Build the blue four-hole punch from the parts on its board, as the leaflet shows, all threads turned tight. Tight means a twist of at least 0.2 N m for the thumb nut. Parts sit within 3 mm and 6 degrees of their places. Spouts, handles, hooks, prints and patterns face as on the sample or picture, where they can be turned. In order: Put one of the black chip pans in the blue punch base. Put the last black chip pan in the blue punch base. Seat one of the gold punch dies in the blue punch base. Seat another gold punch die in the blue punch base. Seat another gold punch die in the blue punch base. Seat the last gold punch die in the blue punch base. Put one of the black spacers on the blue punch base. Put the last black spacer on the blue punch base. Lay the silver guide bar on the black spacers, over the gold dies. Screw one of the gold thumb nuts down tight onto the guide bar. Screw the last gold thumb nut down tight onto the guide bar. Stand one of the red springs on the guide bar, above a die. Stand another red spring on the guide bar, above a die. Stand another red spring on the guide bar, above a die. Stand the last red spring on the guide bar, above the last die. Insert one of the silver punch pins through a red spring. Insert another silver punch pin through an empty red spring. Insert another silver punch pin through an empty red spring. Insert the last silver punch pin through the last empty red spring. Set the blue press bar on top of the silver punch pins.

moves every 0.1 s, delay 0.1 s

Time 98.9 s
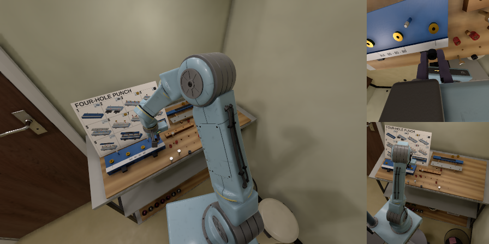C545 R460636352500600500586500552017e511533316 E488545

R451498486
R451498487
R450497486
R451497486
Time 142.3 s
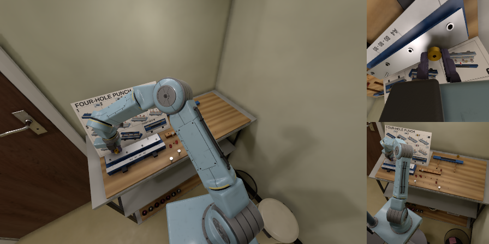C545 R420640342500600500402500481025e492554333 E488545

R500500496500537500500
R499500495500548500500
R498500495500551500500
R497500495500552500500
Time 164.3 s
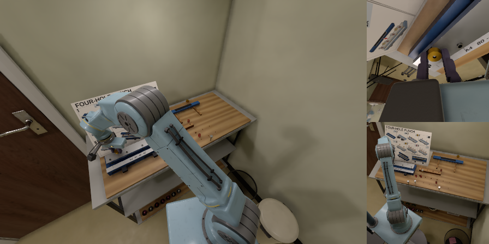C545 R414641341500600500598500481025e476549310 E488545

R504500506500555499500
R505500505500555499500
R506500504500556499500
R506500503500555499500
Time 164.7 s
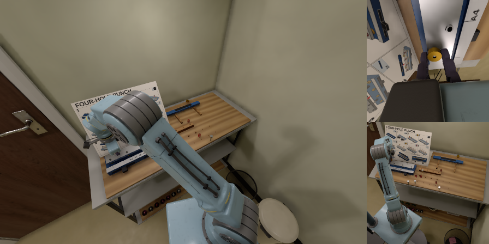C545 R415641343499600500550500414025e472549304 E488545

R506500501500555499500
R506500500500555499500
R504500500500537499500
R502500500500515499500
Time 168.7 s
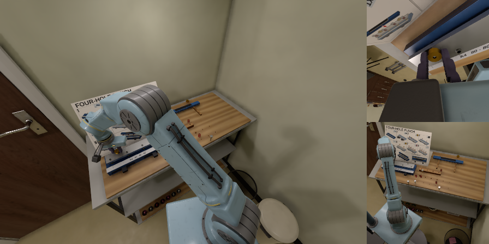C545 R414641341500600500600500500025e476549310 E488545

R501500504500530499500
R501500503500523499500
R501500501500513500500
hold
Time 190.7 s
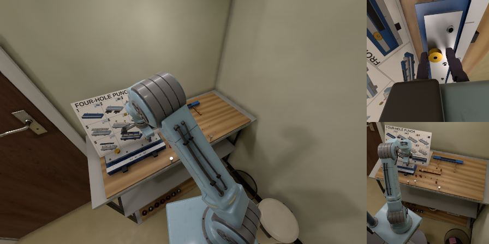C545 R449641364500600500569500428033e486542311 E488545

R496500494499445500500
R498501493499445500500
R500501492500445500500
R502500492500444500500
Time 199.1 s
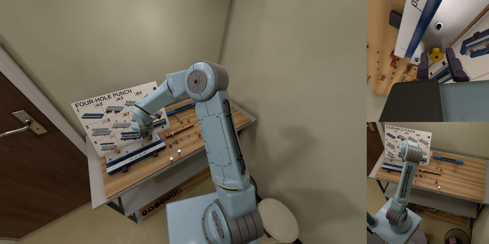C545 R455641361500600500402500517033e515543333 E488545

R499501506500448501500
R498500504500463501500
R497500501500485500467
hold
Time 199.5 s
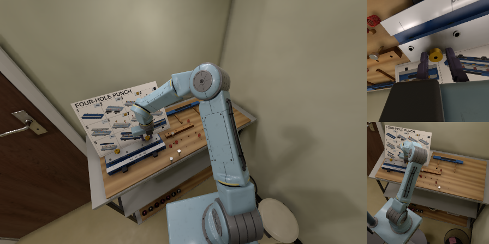C545 R454641363500600500410500456033e519547339 E488545

R499500499500500500500
hold
hold
hold
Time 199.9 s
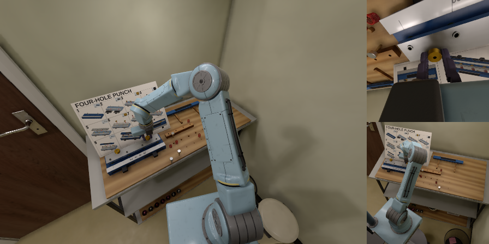C545 R454641362500600500411500455025e518547339 E488545

R499500499500501500500
R500500498500516500500
R500500496500538500500
R500500494500550500500
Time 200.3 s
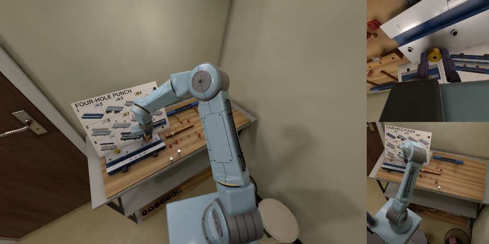C545 R454641362500600500402500481025e517546337 E488545

R499500494500553500500
R498500494500553499500
R497500495499552499500
R497500496499553499500
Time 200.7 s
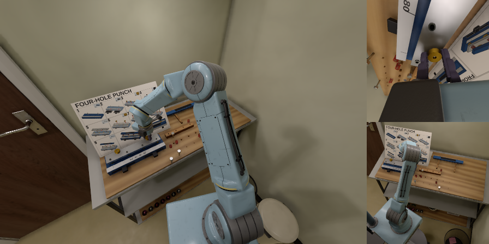C545 R454641360500600500413500549025e513543332 E488545

R496500496500555499500
R495500497500556499500
R495500498499556499500
R495500499499555499500
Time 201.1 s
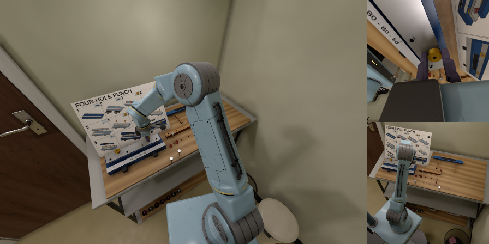C545 R451641358500600500488500599025e505540325 E488545

R496500500499555499500
R496500501499556499500
R496500502499557499500
R497500503499556499500
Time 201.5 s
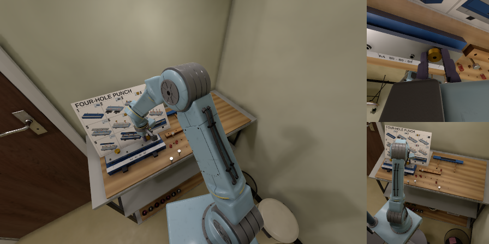C545 R449641359500600501558500581025e500540321 E488545

R498500504499556499500
R499500504499556499500
R501500504499555500500
R502500504499556499500
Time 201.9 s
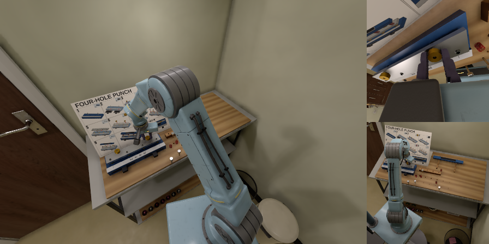C545 R448641362500600500600500501025e492540315 E488545

R503500504499556499500e489503493
R503500503500556499500e490502492
R504500503500556499500
R505500502499556500500
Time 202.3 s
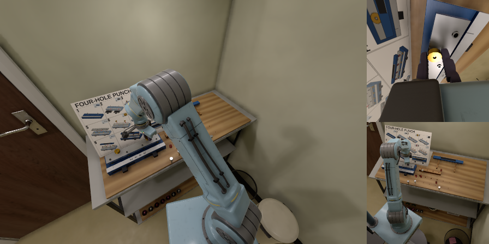C545 R449641364500600501574500433025e489541312 E488545

R506500501499556500500
R506500500500556499500
R506500499500556499500
R505500499500545500500
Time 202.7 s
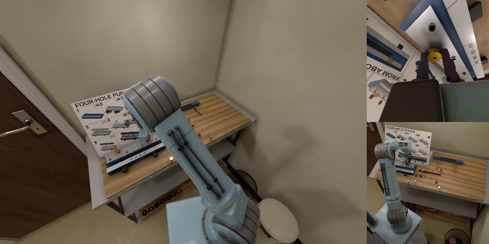C545 R451641364500600500498500400025e483542308 E488545

R502500499500523500500
hold
hold
R500500501500499500510
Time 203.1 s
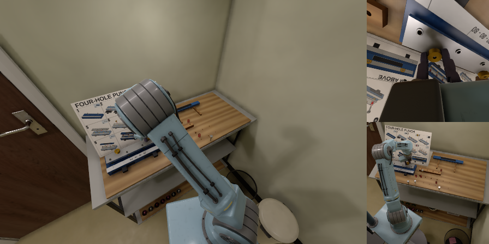C545 R452641364500600500468500405025e480543305 E488545

R500500503500496500508
R498500503500476500500
R495500502499455500500
R493500500499446500500
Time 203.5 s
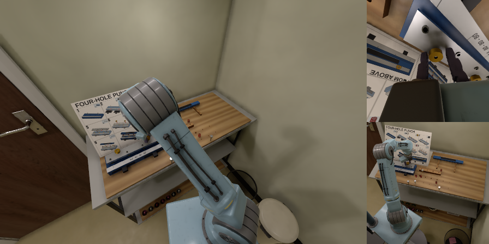C545 R451641365500600500502500400033e482543308 E488545

R493500498500445500500
R493500496500445501500
R494500495499445501500
R496500494500444500500
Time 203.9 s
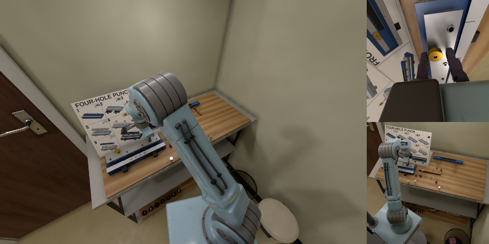C545 R449641364500600500569500427033e486542312 E488545

R497500493500444500500
R498500493500445500500
R499501493500445500500
R501500492500444500500
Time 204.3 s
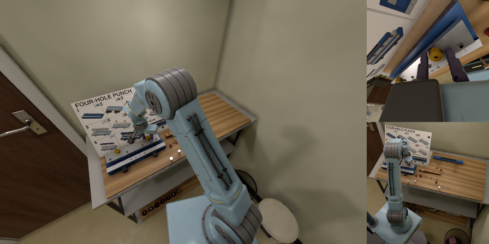C545 R448641361500600500599500514033e493541317 E488545

R503500493500444500500
R505500494500445501500
R505499495500444501500
R506499496500444500500
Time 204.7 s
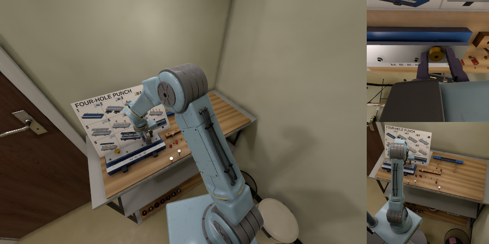C545 R449641358500600500554500584033e500540321 E488545

R507500497500445500500
R507501499500445500500
R507500501500445500500
R507500502500445500500
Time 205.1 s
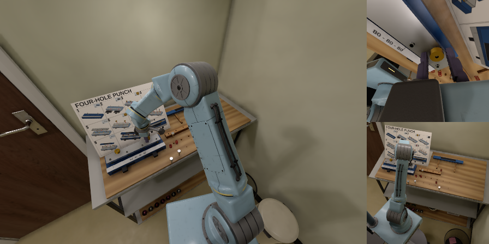C545 R452641357500600500484500599033e505540325 E488545

R507500504500444501500
R505500505500446501500
R504500505500447500500
R503500506500448500500
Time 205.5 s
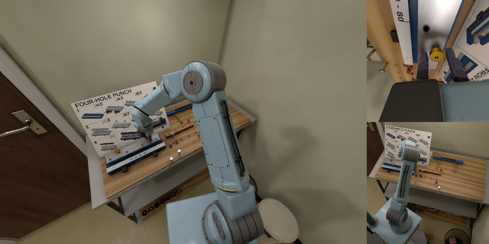C545 R454641359500600500416500555033e512542330 E488545

R502501507500447501500
R500500508500447501500
R499500507500448500500
R497500504500463500500
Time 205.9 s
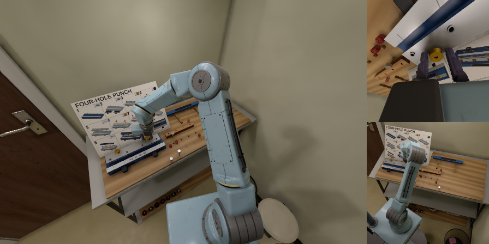C545 R455641362500600500402500478033e518545337 E488545

R497500500500484500467
R497500499
hold
hold
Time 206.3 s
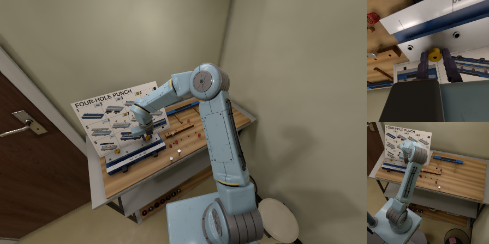C545 R454642363500600500411500455025e518548339 E488545

hold
hold
hold
R500500498500517500500
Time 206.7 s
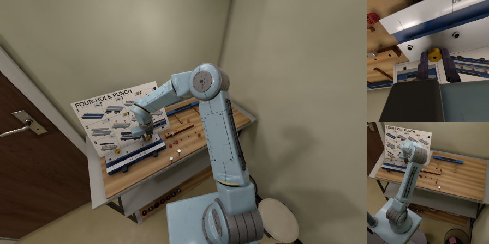C545 R454642362500600500411500455025e518547339 E488545

R500500495500539500500
R500500494500550500500
R499500494500553500500
R498500494500554500500
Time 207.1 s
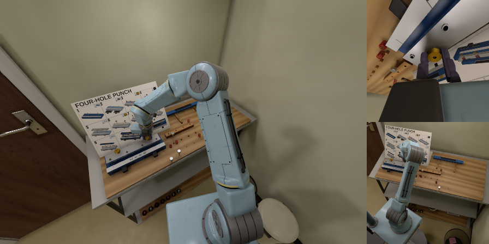C545 R454642361500600500401500511025e516545336 E488545

R497500495499553500500
R497500496499553500500
R496500496500554499500
R495501497500555499500
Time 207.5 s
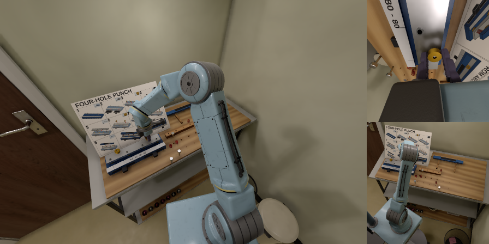C545 R453641359500600500448500585025e509541328 E488545

R495500498499556499500
R495501499499556499500
R495501500499556499500
R496501501499556499500
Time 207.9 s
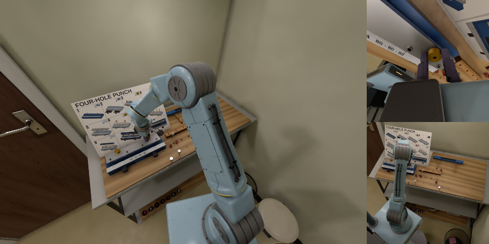C545 R450641358500600501519499598025e504540324 E488545

R496501502499556499500
R497501503499556499500
R498501504499556499500
R500501504499555500500
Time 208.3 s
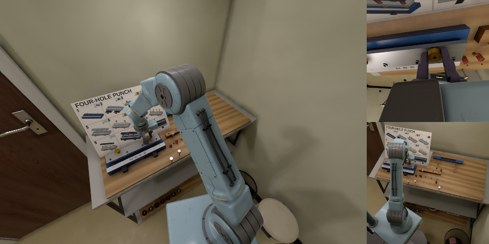C545 R449641360500600501586500550025e497540319 E488545

R501501504499556500500
R501501504499556499500
R502501504499556499500
R504500504499556500500
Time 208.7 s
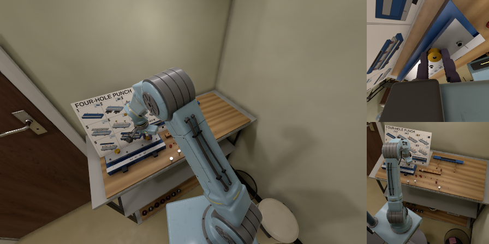C545 R448641363500600500591500459025e489541313 E488545

R504500503500556499500
R505500502500556499500e489502491
R506500501500555500500
R506500500500555500500
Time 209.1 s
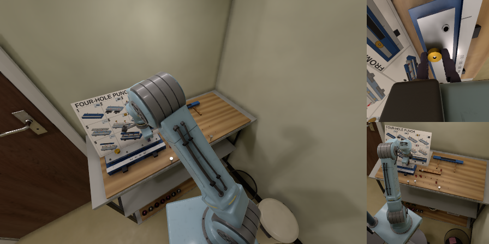C545 R450641364500600501539500408025e486542310 E488545

R506500499500556500500
R505500499500546500500
R502500499500523500500
hold
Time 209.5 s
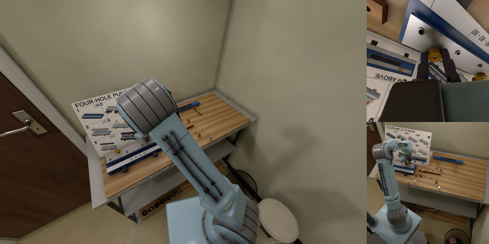C545 R452641364500600500468500405025e480543305 E488545

hold
R500500501500500500510
R500500503500496500508
R498500503500478500500
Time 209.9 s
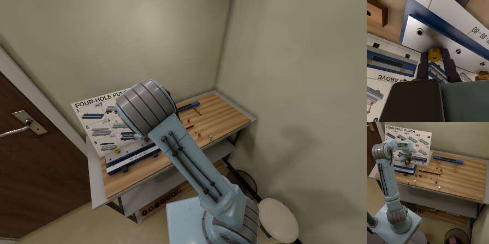C545 R452641365500600500469500405028e480543305 E488545

R496500502499459500500
R494500500499450500500
R493501499500448500500
R493500497500449500500
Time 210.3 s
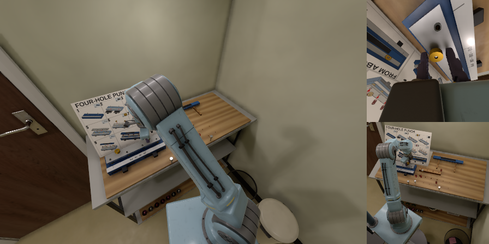C545 R450641365500600500529500404033e484543309 E488545

R494500496500449500500
R495500495500449501500
R497500494499449501500
R498500493499448500500
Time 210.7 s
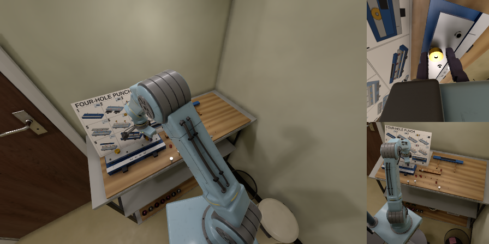C545 R448641363500600500592500461033e490541315 E488545

R499500493500448500500
R500500493500449500500
R501500493500449500500
R502500494500448501500
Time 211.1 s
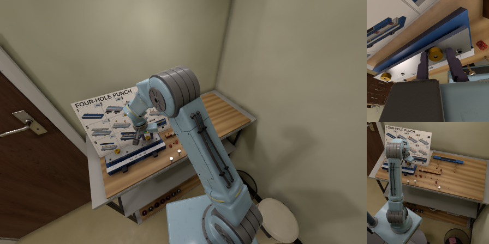C545 R448642360500600500596500529033e494541317 E488545

R504500494500449501500
R505500495500449500500
R505500497500452500500
R504500500500470500500
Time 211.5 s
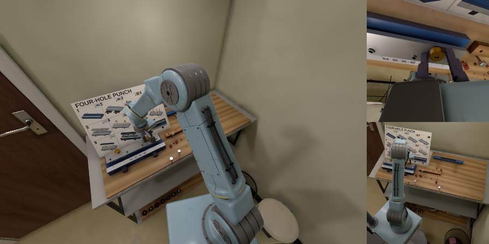C545 R450642358500600500541500591033e501540322 E488545

R503500502500489500467
hold
R500500501
hold
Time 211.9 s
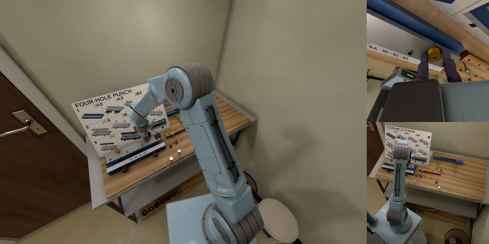C545 R450642358500600500531500595025e502540323 E488545

hold
hold
R499500500500504500500
R498500501500522500500
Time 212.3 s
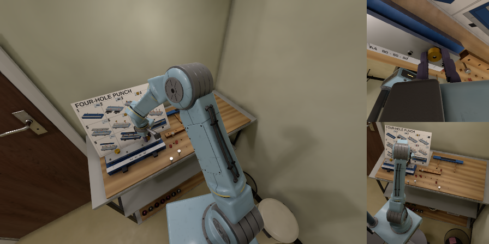C545 R450642358500600500532500595025e502540323 E488545

R496500502500541500500
R496500503500550500500
R497500504500551500500
R498500505500552500500
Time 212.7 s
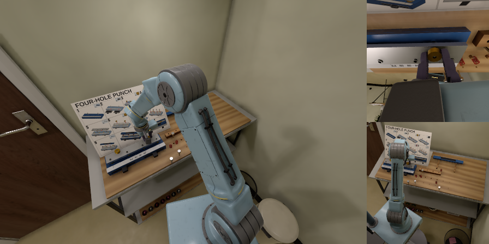C545 R449642359500600500580500559025e498540320 E488545

R499500505500550499500
R500500505500545499500
R501500504500537499500
R501500503500529499500
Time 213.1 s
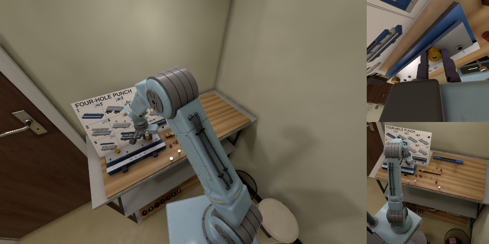C545 R448642362500600500600500492025e493541316 E488545

R502500502500522499500
R501500501500512499500
hold
R501500500
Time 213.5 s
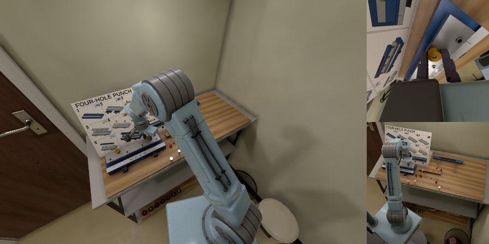C545 R448642362499600500594501466025e490541314 E488545

hold
R501500500500502499500
R502500501500512499500
R502500502500522499500
R502500501500517499500
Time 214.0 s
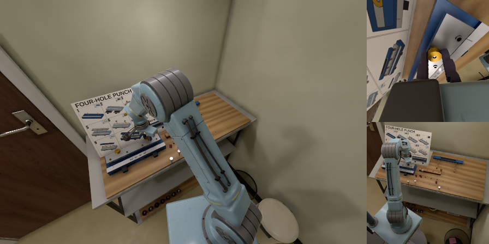C545 R449642363500600500587501451025e489541313 E488545

hold
hold
R502500501500509500500
R502500501500515500500
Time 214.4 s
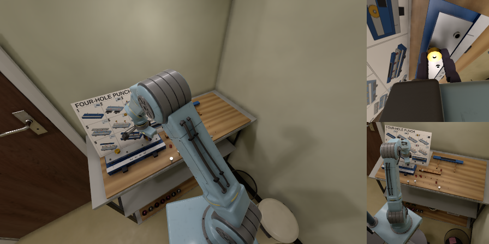C545 R449642363500600500584500445025e489541313 E488545

R502500501500511500500
hold
hold
R502500501499513499500
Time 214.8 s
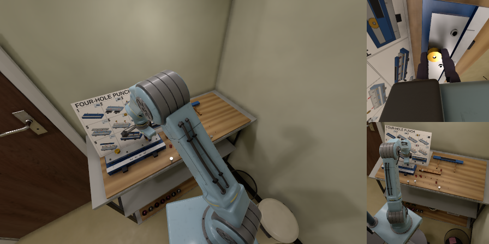C545 R449641363500600500576501435024e488541312 E488545

R503500501499523499500
R502500500500517500500
hold
hold
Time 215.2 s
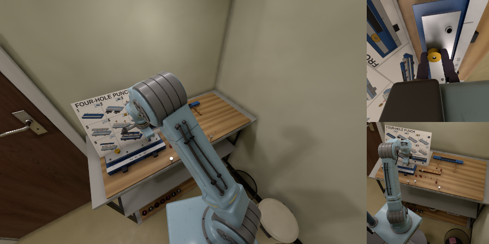C545 R450642364500600500560500420023e486542311 E488545

R500500500500501500510
hold
hold
hold
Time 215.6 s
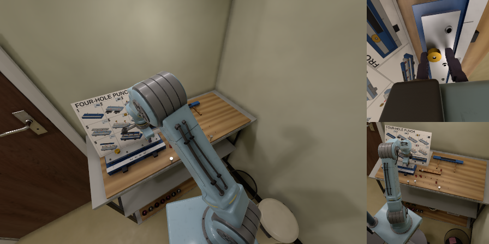C545 R450642364500600500559500419033e486542311 E488545

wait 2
R500499500
R499497501
R499492501
R501486500500499500500
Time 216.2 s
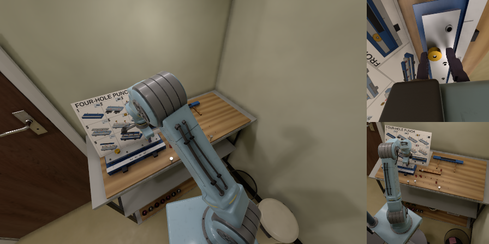C545 R449640364500600500559500419033e487541311 E488545

R505476499500494500500
R510471498500487500490
R516480496500479500500
R520496494500473500500
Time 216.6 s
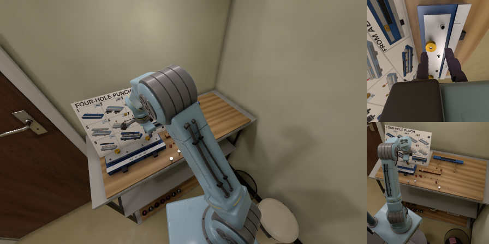C545 R453630363500600500573500432023e493536308 E488545

R523506494500471500500
R523510494500471500500
R523511494500471500500
R523512494500471500500
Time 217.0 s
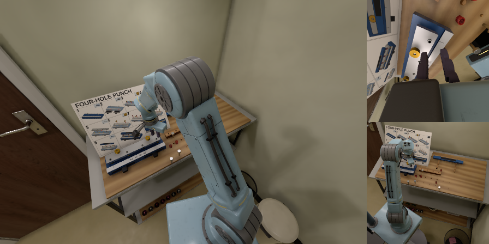C545 R464634360500600500595500470023e501533309 E488545

R523512494500471500500
R522512494500472500500
R521512494500473500500
R521511494500474500500
